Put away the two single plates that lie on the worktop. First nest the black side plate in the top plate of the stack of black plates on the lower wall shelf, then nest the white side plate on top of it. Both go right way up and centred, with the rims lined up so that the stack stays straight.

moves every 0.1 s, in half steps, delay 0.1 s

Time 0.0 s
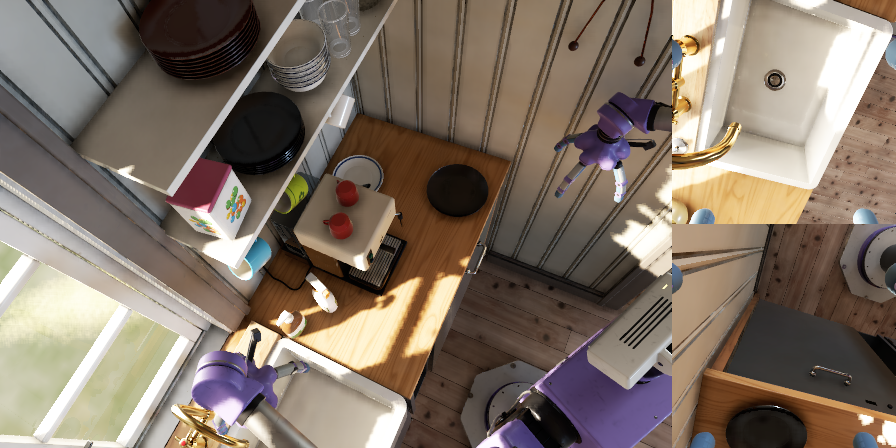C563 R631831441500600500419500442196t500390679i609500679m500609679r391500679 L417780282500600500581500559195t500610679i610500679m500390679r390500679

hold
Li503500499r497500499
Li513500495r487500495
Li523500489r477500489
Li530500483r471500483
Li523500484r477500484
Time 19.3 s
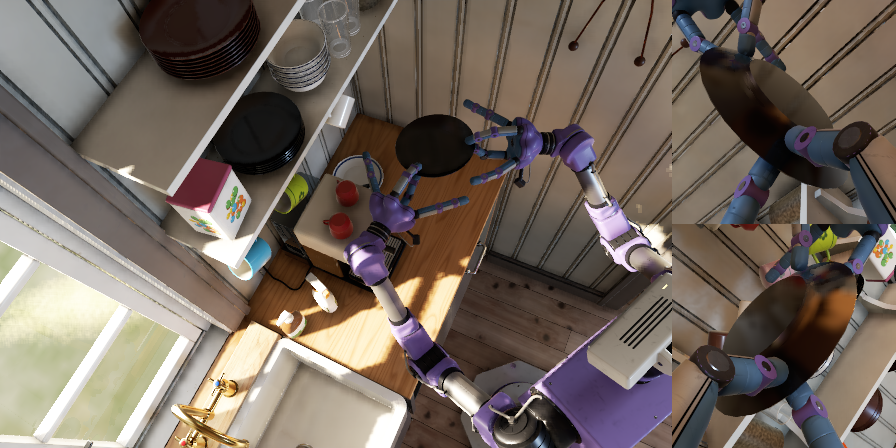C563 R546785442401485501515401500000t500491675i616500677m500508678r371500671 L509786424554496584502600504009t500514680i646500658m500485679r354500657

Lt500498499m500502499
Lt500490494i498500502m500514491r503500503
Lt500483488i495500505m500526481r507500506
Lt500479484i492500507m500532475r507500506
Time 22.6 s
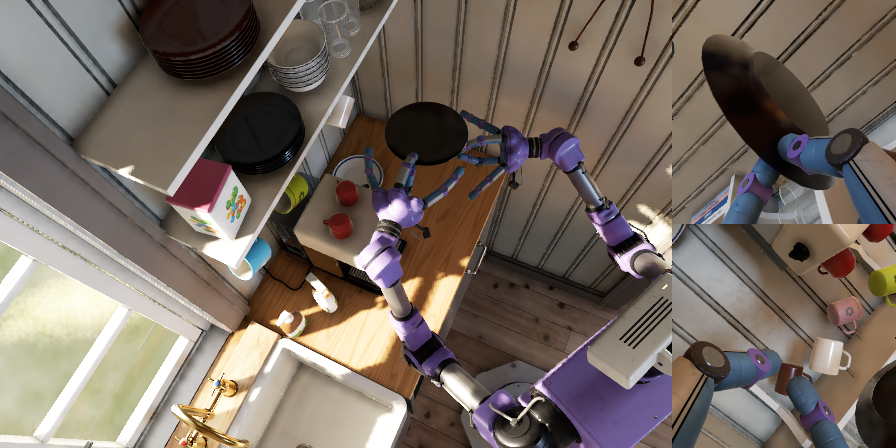C563 R542820458400506504494400500014t500483679i646500658m500517679r360500663 L506762418531500595500600500000t500507677i615500677m500489679r384500677

R429568543499510478500i503500497r495500495 L498394470502466500500
R429566543496510476500r496500496 L496394470502466500500
R430566545496510474500r496500496 L492396473502464500500
R432564546496512472500 L488398473502464500500
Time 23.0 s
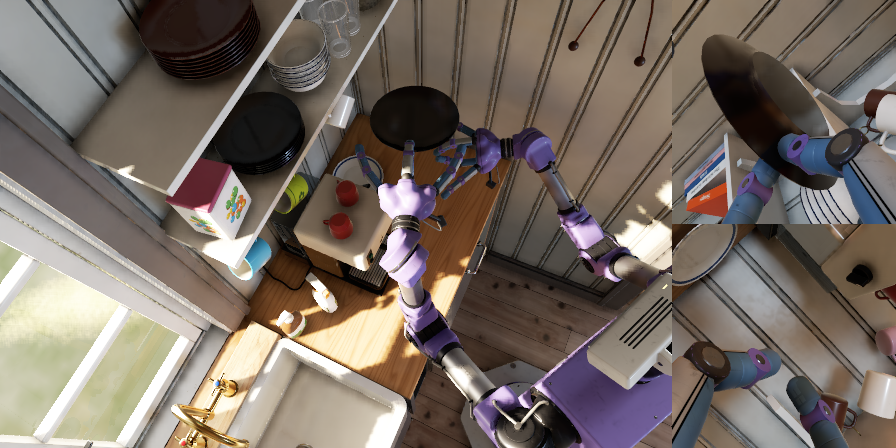C563 R527836467403521509479402502014t500483679i643500660m500517679r358500661 L504740412507501600500600499000t500507677i615500677m500489679r384500677

R434564548496516470500 L480400475500464500500t500484489m498534474
R435566550495518466500 L472402478500464500500
R438570548494522460500 L465404481498464500500
R442574543491526455500r495500496 L459408482496464499500
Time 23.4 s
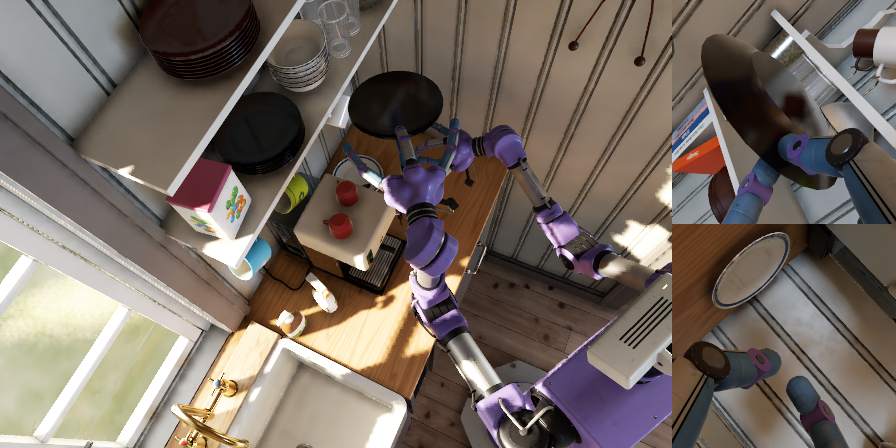C563 R512851477410541515460409508014t500483679i643500660m500517679r358500661 L499719407481502598500600498000t500507677i615500677m500489679r384500677

R440574521490526457500 L451416483496466499500
R438574493491522465500 L448424488496468499500
R440568475495516477500r499500499 L452440491496474499500
R443558470498510486500 L463454493498480498500
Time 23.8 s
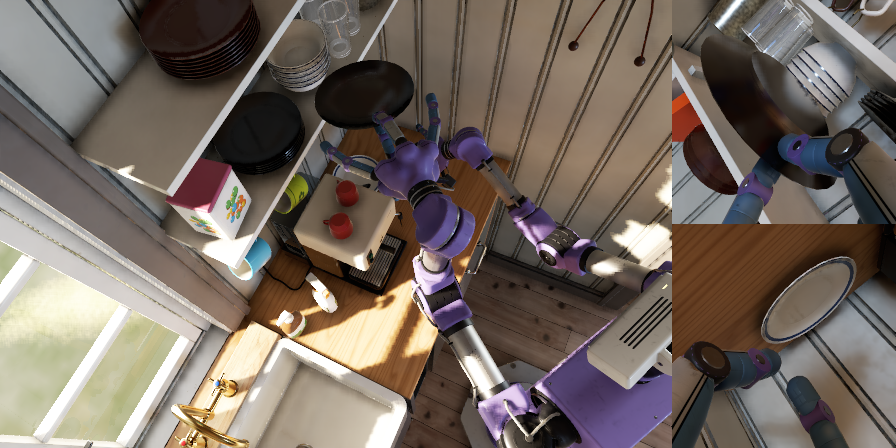C563 R500868481429566524438425522014t500483679i643500660m500517679r354500657 L488701403457508590503600493000t500507677i615500677m500489679r384500677

R452544475 L475474498500488500500
R463534481500502498500 L488490502
R478520489
L500500500502500502500
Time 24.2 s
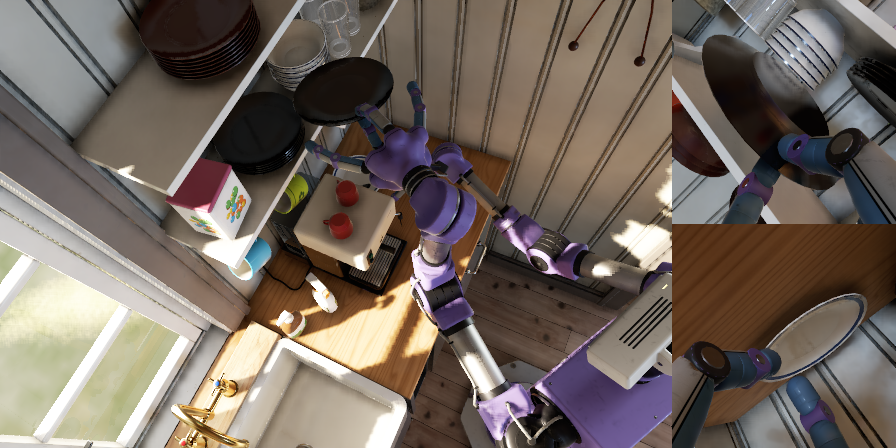C563 R489878476434571525434429525014t500483679i643500660m500517679r353500657 L483695402449511585505599491000t500507677i615500677m500489679r384500677

R500500500 L500500500
Lt501484490m498534473
L500498500504500501500
L484504500505494503500
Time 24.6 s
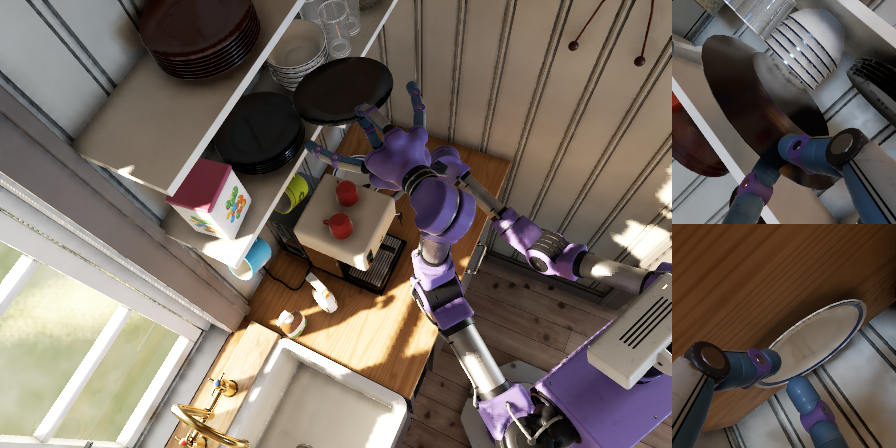C563 R488879475434571525434429525014t500483679i643500660m500517679r354500657 L482695402449510585505599491000t500507677i615500677m500489679r384500677

L462512500507486505500
L435522497507476505500
L419528496509468505500
L413530497509466507500
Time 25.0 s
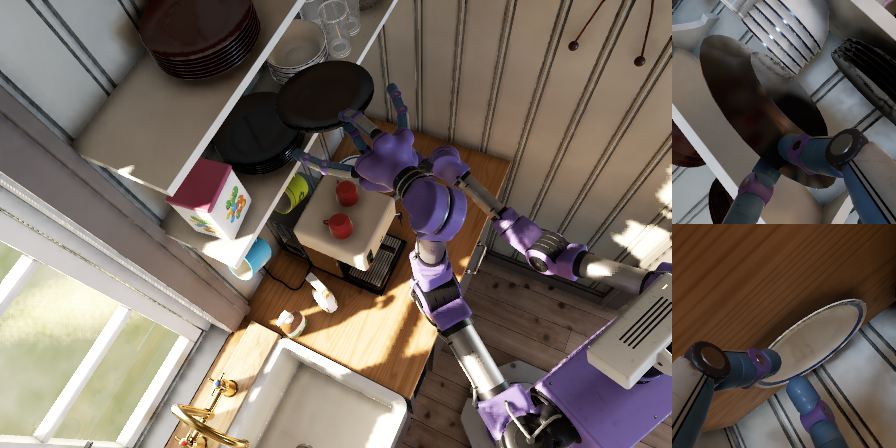C563 R488879475434571525434429525014t500483679i643500660m500517679r354500657 L472698402439507579504600494000t500507677i615500677m500489679r384500677

L411532499509464509500
L416530506507468507500
L430526516507472505500
L441522525505476505500
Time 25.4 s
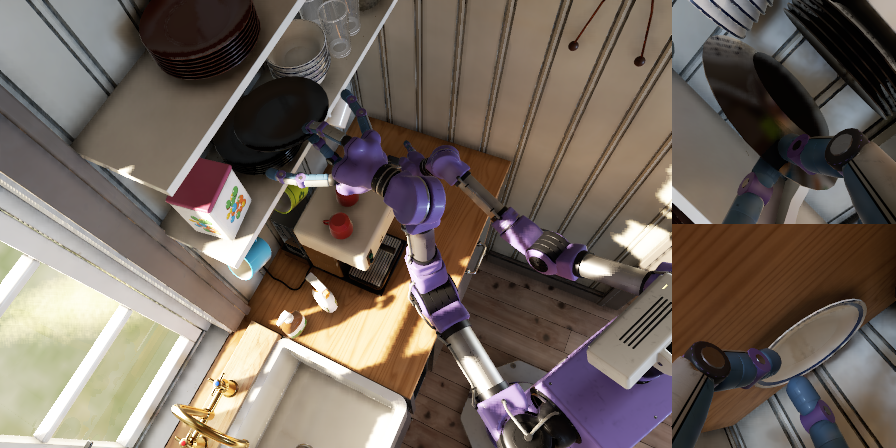C563 R488879475434571525434429525014t500483679i643500660m500517679r354500657 L453704402422502562501600499000t500507677i615500678m500489679r384500677

L450520534505480503500
L455520537502482502500t501485490m498535472
L457520537502484502500
L468520531500488500500
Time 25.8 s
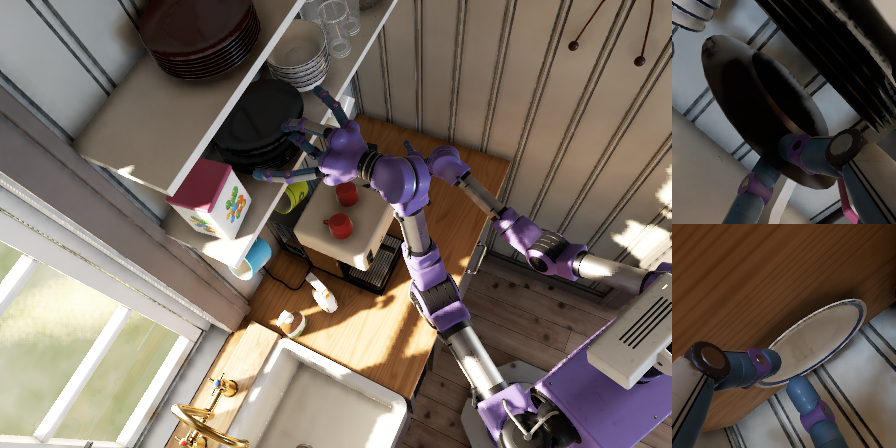C563 R488879475434571525434429525014t500483679i643500660m500517679r354500657 L442709408413501550501600500000t500507677i615500677m500489679r384500677

L483520519499492496500
L495518507497496492500
L500518502497500490500
L500514500494500487500
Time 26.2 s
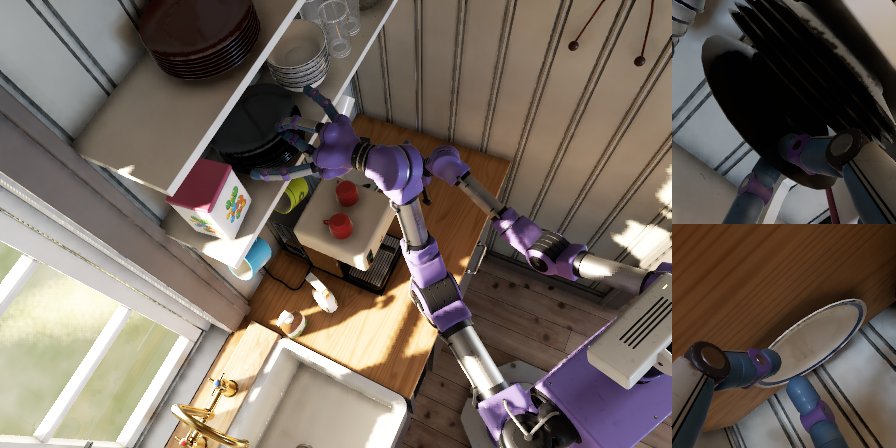C563 R488879475434571525434429525014t500483679i643500660m500517679r354500657 L438715412411508546508600497000t500507677i615500677m500489678r384500677

L500504500489500481500
L500496500489500477500
L500498500488500475500
L498498500486500476500
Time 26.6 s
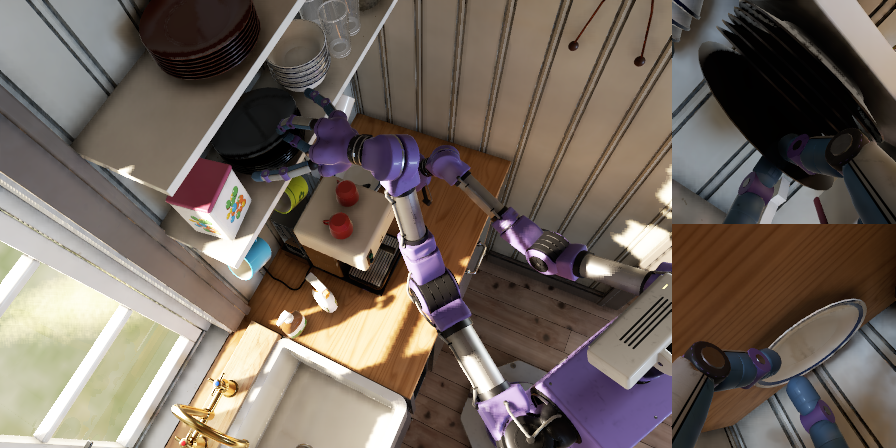C563 R488879475434571525434429525014t500483679i643500660m500517679r354500657 L438716412413523544521597490000t500507677i615500677m500490678r384500677

L498496500486502476500
L500496500489502477500
L500498498491500481500t501484489m498532474
L500498500494500489500
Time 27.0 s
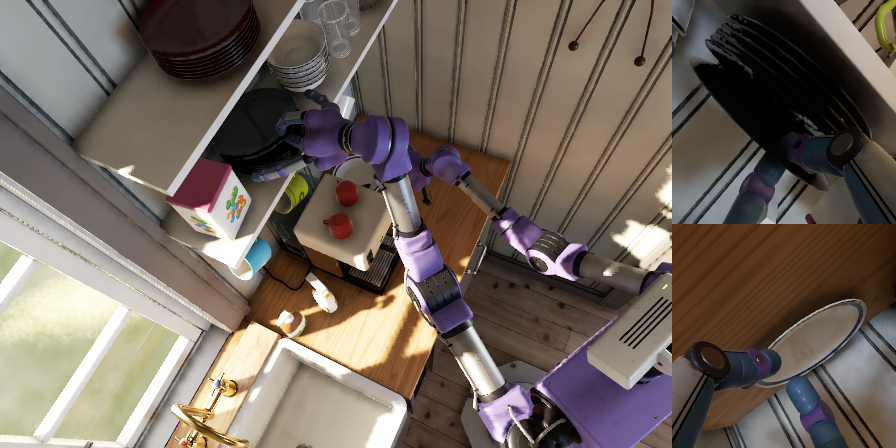C563 R488879475434571525434429525014t500483679i643500660m500517679r354500657 L438716412419542541537591481000t500508677i615500677m500492677r384500677

hold
Lt501483489m498530476
hold
Lt501483489m498529477
L500500500500500498500t501492495m499515490
